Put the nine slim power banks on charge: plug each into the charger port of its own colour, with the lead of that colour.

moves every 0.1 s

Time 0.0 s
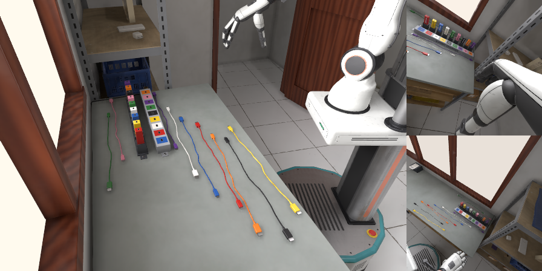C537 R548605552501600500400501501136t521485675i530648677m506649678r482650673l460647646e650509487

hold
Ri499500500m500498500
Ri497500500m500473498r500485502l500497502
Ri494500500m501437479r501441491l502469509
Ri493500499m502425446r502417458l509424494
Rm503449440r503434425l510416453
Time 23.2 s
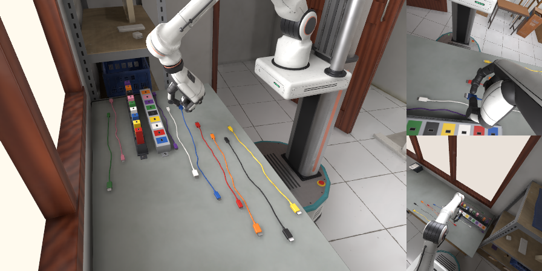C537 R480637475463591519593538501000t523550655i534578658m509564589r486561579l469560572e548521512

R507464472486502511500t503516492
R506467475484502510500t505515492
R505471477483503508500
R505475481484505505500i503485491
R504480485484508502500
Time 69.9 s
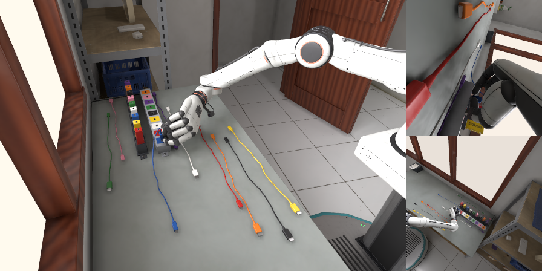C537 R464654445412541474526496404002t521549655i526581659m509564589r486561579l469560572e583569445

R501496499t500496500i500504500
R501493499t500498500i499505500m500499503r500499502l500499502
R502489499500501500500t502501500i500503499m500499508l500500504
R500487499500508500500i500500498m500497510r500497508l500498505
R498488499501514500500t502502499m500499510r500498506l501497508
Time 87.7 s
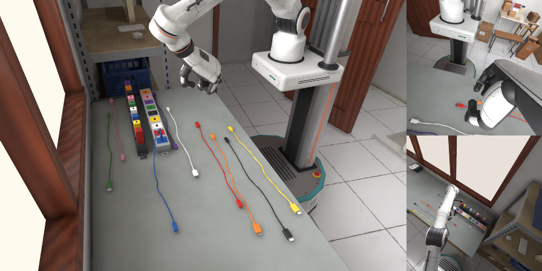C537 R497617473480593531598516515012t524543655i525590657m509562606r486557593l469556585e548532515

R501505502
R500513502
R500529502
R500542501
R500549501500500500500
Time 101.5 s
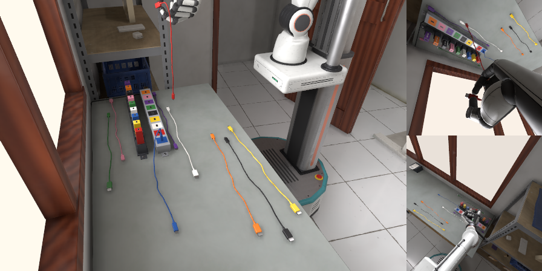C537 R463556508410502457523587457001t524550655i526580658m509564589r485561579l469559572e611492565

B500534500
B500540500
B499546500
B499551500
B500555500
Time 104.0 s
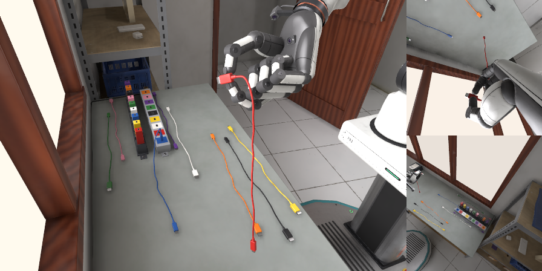C537 R512556362410502457523587457001t525550655i526580658m509564589r485561579l469559572e661492420

B500517500
B500510500
hold
hold
hold
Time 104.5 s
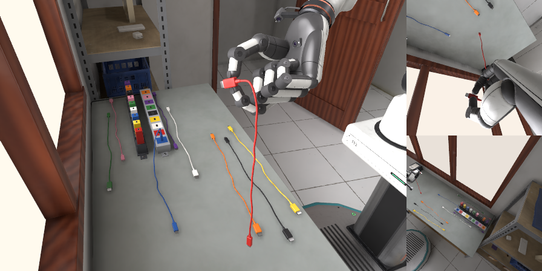C537 R513556359410502457523587457001t525550655i526580658m509564589r485561579l469559572e662492415

hold
hold
hold
hold
R497500504499502499500
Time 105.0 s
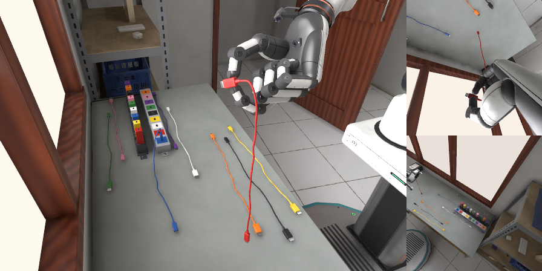C537 R513556359410502457523587456001t525550655i526580658m509564589r485561579l469559572e662492415

R493500508499504497500
R485502516497508494500
R478503523495511492500
R473503527494513492500
R472503528494514492500
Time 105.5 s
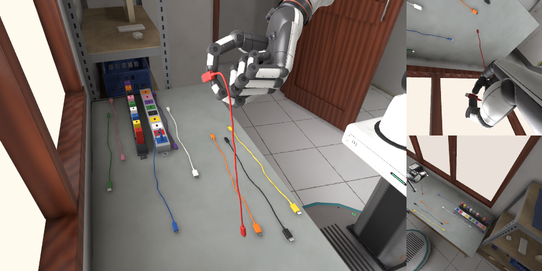C537 R502558370404511474524580446001t525550655i526580658m509564589r485561579l469559572e655492414

R472505530493514492500
R472508531493514492500
R476515532495511493500
R480521532497508495500
R485527530498505497500
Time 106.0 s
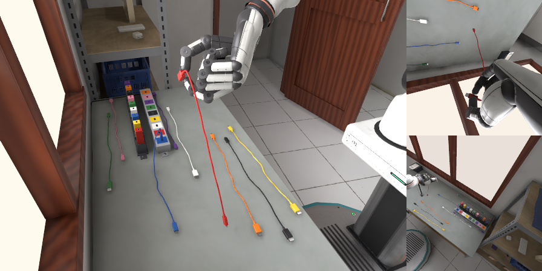C537 R488567388403523492522571433001t525550655i526580658m509564589r485561579l469559572e642492413

R489530528498503497500
R492532526
R493532526499501499500
R493533527
R493532527
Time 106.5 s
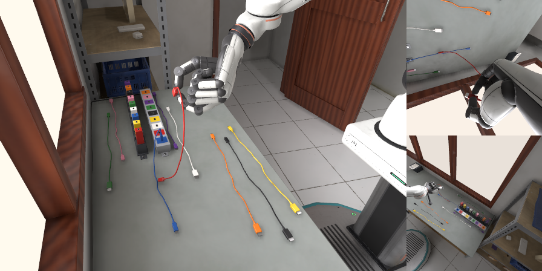C537 R483585403404525493523569431001t525549655i526580658m509564589r485561579l469559572e630495416

R493533526499500499500
R492533526498500499500
R492533527498500499500
R492532527498500499500
R492531528496500498500
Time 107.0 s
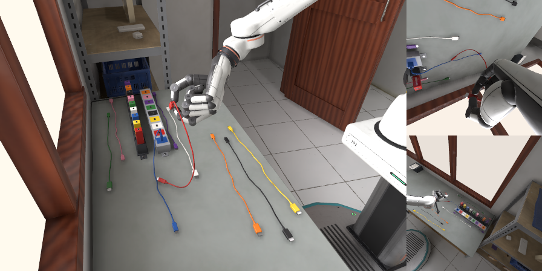C537 R479601415404527491525566429001t525549655i526580658m509564589r485561579l469559572e615500422

R491532529493501497500
R489532532490501496500
R488532534488501495500
R487531536486501495500
R487530535485501495500
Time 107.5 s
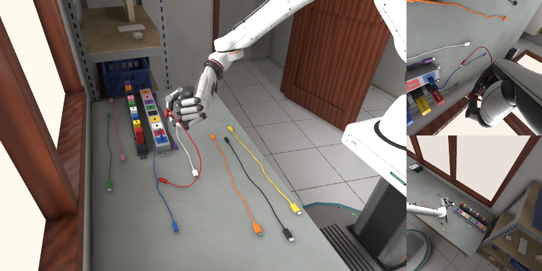C537 R472621435407533486529545416001t525549655i526580658m509564589r485561579l469559572e598515436

R487529534484501494500
R486529532484501494500
R485529531484501494500
R484528530484502494500
R484526527485502495500
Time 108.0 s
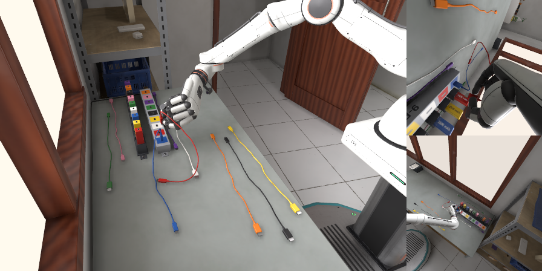C537 R463638452411540476532514406001t525549655i526580658m509564589r485561579l469559572e583542453

R485524522486501496500
R490516514490501497500
R495508508495501499500
R498501503498501500500
hold
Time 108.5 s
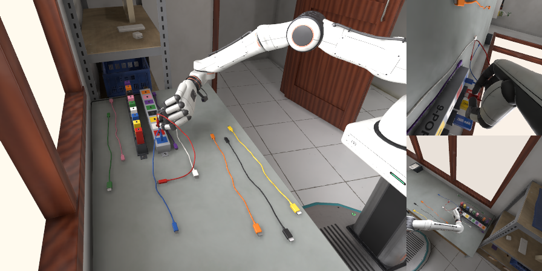C537 R460645457413541471531499405001t525549655i526580658m509564589r485561579l469559572e579563459

R500498499
hold
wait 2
R501498499
R502497498
hold
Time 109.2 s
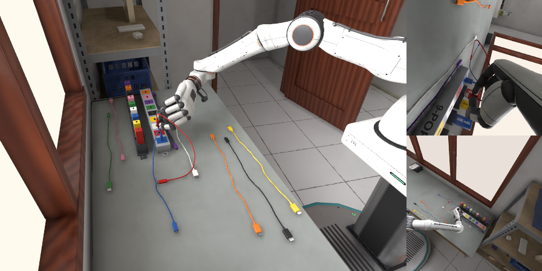C537 R459645457413540472531499405001t525549655i526580658m509564589r485561579l469559572e579562459

hold
hold
R502497497501500501500
R503494495
R504490493503499501500
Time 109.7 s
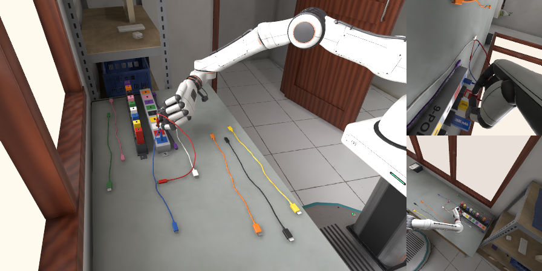C537 R460643456413540472531501405001t525549655i526580658m509564589r485561579l469559572e579559458

R504486491504499501500
R505482487505500502500
R507479484506500502500
R509474480508499503500
R510470478509499503500t501514493i503486491
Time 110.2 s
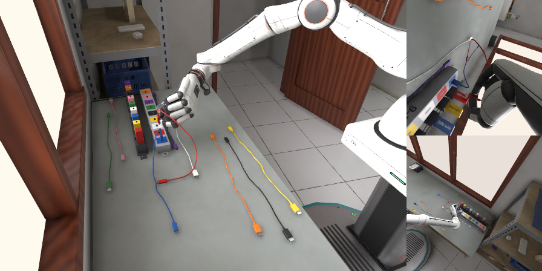C537 R462634449411539475531512406001t525549655i526580658m509564589r485561579l469559572e583543453

R511466475510499503500
R512463472511499504500
R513461470512499504500
R514460469512499504500
R514461468512499504500
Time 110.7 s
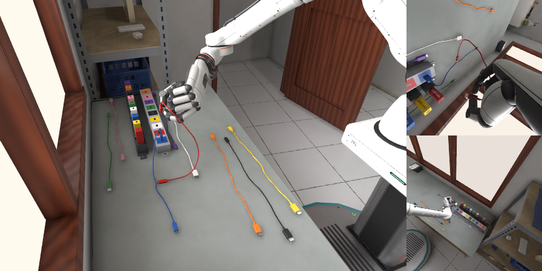C537 R468614434408536483530534411001t525549655i529580657m509564589r485561579l469559572e595518438

R514463469511500504500
R514464468510500504500
R514465468509499503500
R514467467509499503500
R514469467508499503500
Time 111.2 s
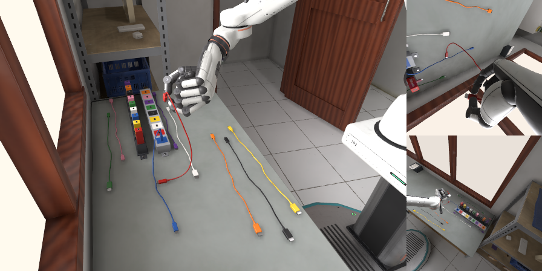C537 R475595417406532489527553420001t525549655i529580657m509564589r485561579l469559572e612502424

R514471467507499502500
R514472468506500501500
R515473467505500502500
R515474467505499502500
R514475467505499501500
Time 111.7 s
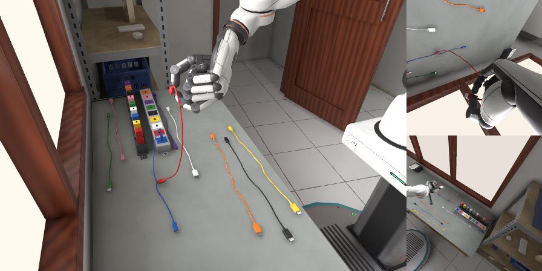C537 R482581399405529492525564427001t525550655i529580657m509564589r485561579l469559572e628495416

R513477469504499501500t503515493i500487492
R513479472503499502500
R512481475503499502500
R510483479503500501500
R508485482502500501500
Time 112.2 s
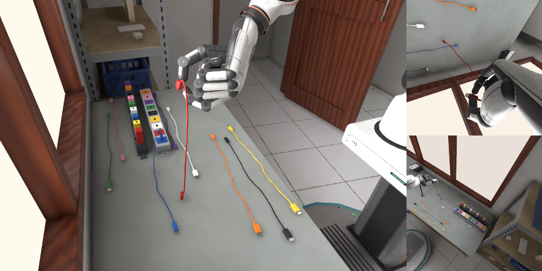C537 R488570385404527494524570432001t525549656i528580657m509564589r485561579l469559572e639493413

R507488486502499501500
R506491489
R504493493
R502496495500500501500
R501498498
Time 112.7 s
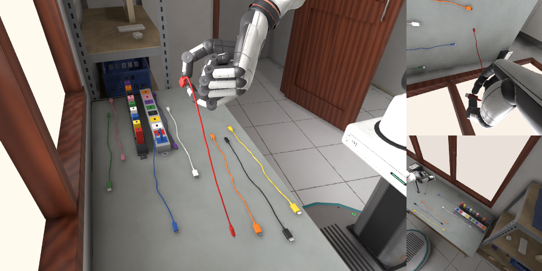C537 R491565379404526494523571434001t525549656i527580657m509564589r485561579l469559572e643492412

hold
hold
hold
hold
R501500502i501487493
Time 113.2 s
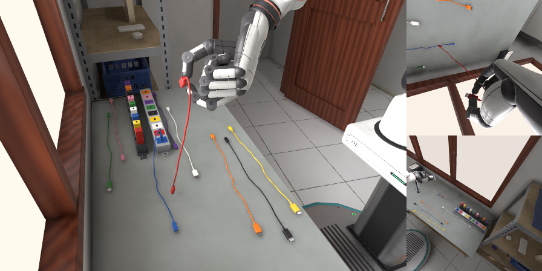C537 R491565379403525494523572434001t525549656i527580657m509564589r485561579l469559572e643492412

hold
hold
R501499501501500500500
hold
hold
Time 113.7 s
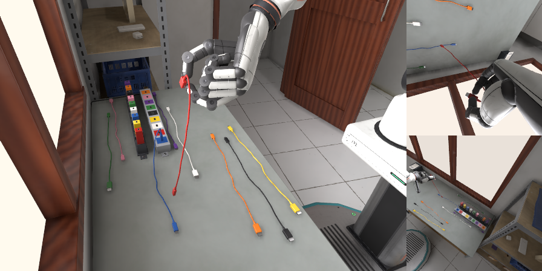C537 R491566379403525494523572435001t526549656i526580657m509564589r485561579l469559572e643492412

hold
hold
R501496500
R501492500
R501488501
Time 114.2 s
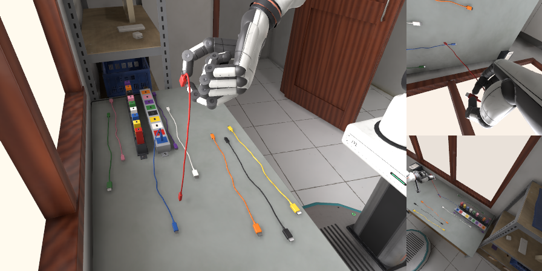C537 R491564379403525494523572435001t526549656i526580657m509564589r485561579l469559572e643492412

R500488501
R500489501
R501492500
R501494500
hold
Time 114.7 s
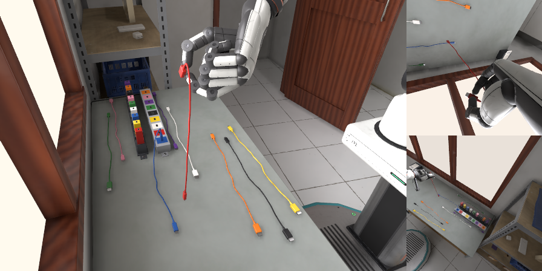C537 R491559379403525494523572435001t526549656i526580657m509564589r485561579l469559572e644492412

hold
hold
hold
hold
hold
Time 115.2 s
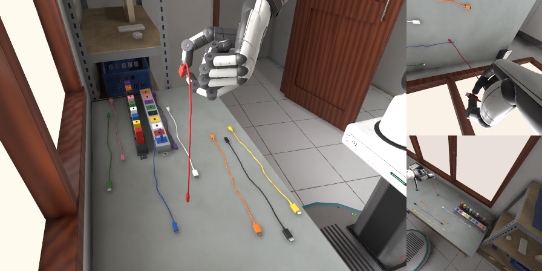C537 R491559379403525494523572435001t526549656i526580657m509564589r485561579l469559572e644492412

hold
Rt501516492i502488494
hold
hold
hold
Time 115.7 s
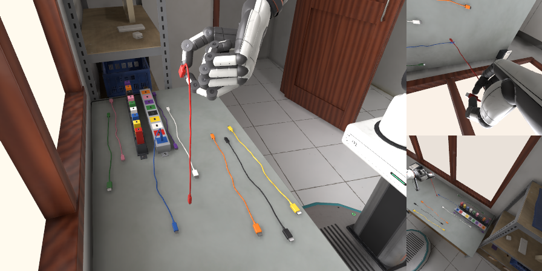C537 R491559379403525494523572435001t526550656i526580658m509564589r485561579l469559572e644492412

hold
hold
hold
hold
hold
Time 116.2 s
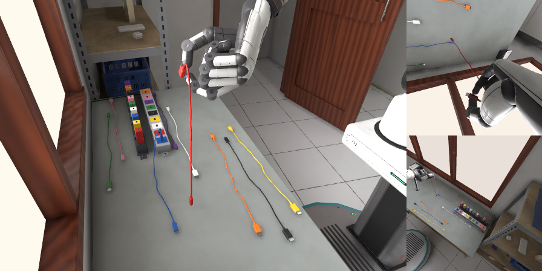C537 R491559379403525494523572435001t526550656i526580658m509564589r485561579l469559572e644492412

hold
hold
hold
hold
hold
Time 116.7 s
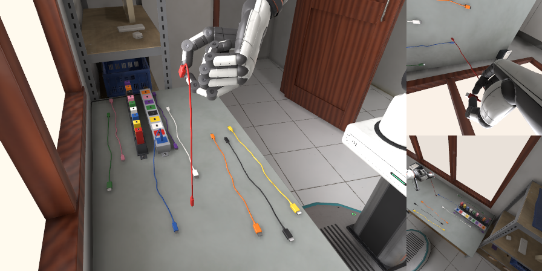C537 R491559379403525494523572435001t526550656i526580658m509564589r485561579l469559572e644492412

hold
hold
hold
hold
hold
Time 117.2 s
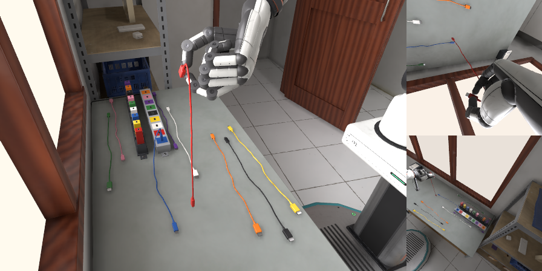C537 R491559379403525494523572435001t526550656i526580658m509564589r485561579l469559572e644492412

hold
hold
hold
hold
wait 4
R500501502
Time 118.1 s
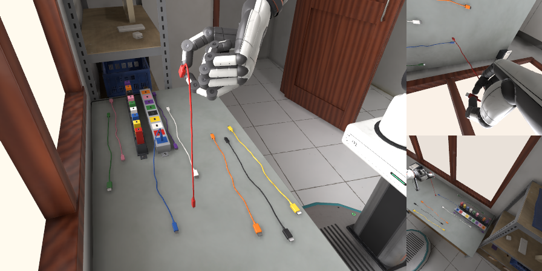C537 R491559379403525494523572435001t526550656i526580658m509564589r485561579l469559572e644492412

R500503504
R499507507499500500500
R498509509t500515491i502486492
R497513512
R497516514499500499500
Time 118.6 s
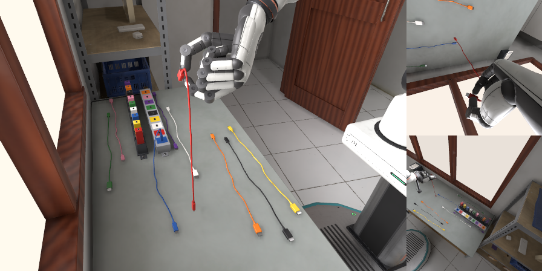C537 R490563382403525494523572434001t525550655i526580658m509564589r485561579l469559572e642492412

R496520517
R494523519
R493526522499501500500
R493529524
R493531526499500499500
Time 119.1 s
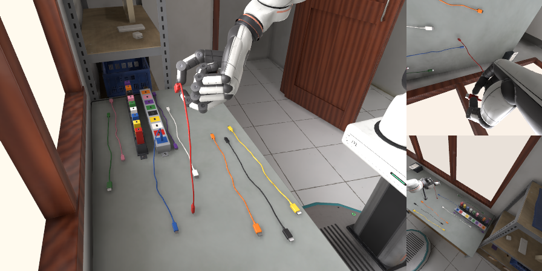C537 R486578393404527494523570432001t524550655i526580658m509564589r485561579l469559572e634494414

R492532527499500499500
R492532528498500499500
R492532528498500499500
R492531528497500499500
R492532528496500499500
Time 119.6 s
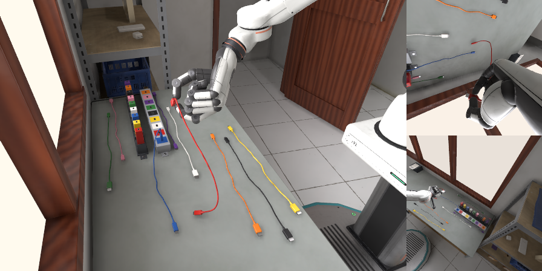C537 R481596408404529492526566430001t524550655i526580658m509564589r485561579l469559572e620498419

R491532529495501498500
R490532531494501498500
R489531532492501497500
R489531532490500496500
R489531532489500496500
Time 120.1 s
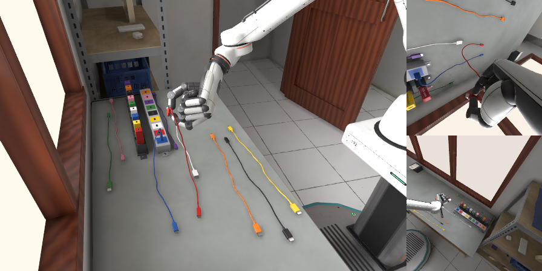C537 R476612423406532489528556422001t524550655i526580658m509564589r485561579l469559572e603508430

R488530533488501496500
R487529533487501495500
R487529533485501495500
R486528531485501495500
R486526529486501495500
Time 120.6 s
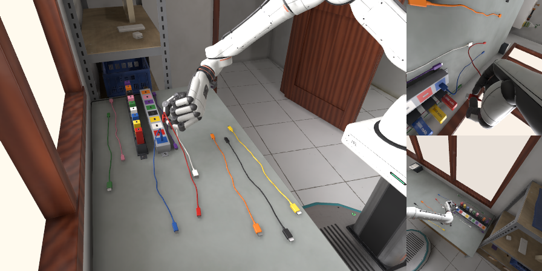C537 R469629440409538481532531410001t524550655i526580658m509564589r485561579l469559572e588530446

R488523526487501496500t502515493i503486492
R490520523488501497500
R490516518490501497500
R491514515492501498500
R493512511493502498500
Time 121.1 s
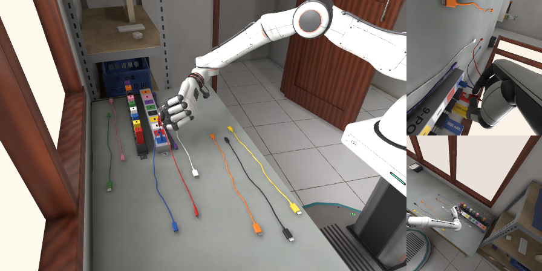C537 R462642453413540472533506406001t524550655i526580658m509564589r485561579l469559572e580554457

R495508508495502499500
R497504505497501500500
R499503504498500500500
R500501502
hold
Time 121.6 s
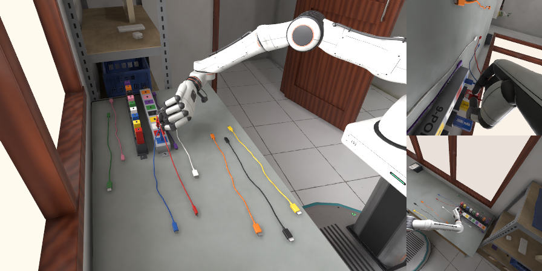C537 R460645457413540471532499405001t524550655i526580658m509564589r485561579l469559572e579562459

hold
hold
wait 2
R501498499
R501498498
hold
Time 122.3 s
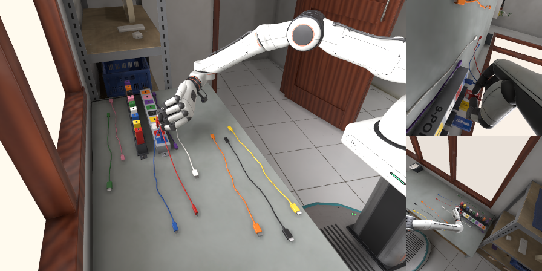C537 R460645456413540471532500405001t524550655i526580658m509564589r485561579l469559572e579562459

hold
hold
Rt504521489i504480487l500500501
Rt505526486i505476484
Rt505527485i506474483
Ri506474483l501500500
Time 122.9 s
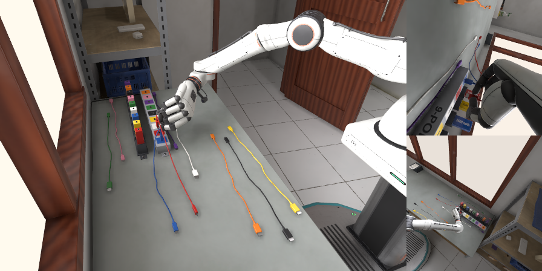C537 R460645456413540471531500405001t524550655i526580658m509564589r485561579l468559573e579562459

hold
hold
R502504501500499500500
R503509502500498500500
R503511501
R502509499
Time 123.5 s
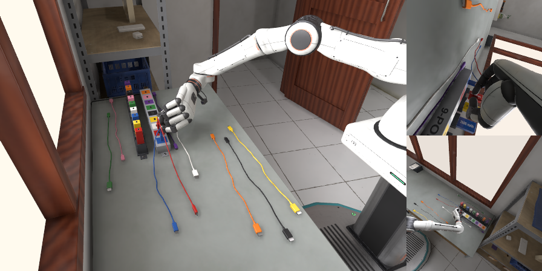C537 R460649457414540469533500406001t524550655i526580658m509564589r485561579l469559572e579566460

R501505499
R501503499
R501501500
R501501500
R501502500
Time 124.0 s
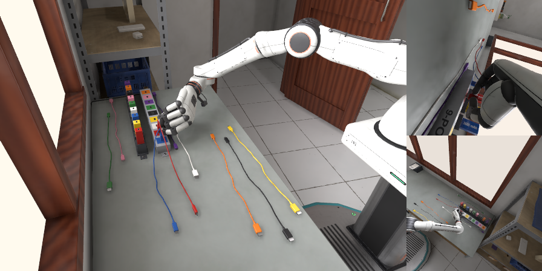C537 R460651457414540469533500406001t524550655i526580658m509564589r485561579l469559572e578568460

R501502500
hold
R501501499
hold
hold
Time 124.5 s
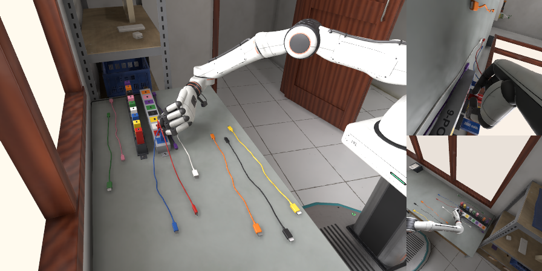C537 R460651457414540470533500406001t524550655i526580658m509564589r485561579l469559572e578568460

R501502499
hold
R500503499
hold
R501504499
R501504499
